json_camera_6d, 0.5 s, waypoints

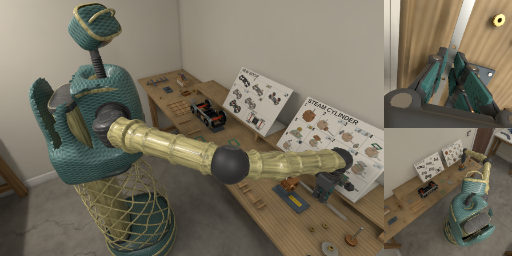R 575 303 928, 7 80 60, -88 34 -34, 14. Base. Camera 883, -4 -80 -60
{"arm": {"position": [0.575, 0.303, 0.928], "rotation": [0.473, 0.505, -0.722, -0.878, 0.335, -0.341], "gripper": 0.014}, "base": [0.000, 0.000, 0.000]}

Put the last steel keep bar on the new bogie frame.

{"arm": {"position": [0.538, 0.196, 0.930], "rotation": [0.469, 0.504, -0.726, -0.826, 0.542, -0.157], "gripper": 0.000}, "base": [0.000, 0.000, 0.000]}
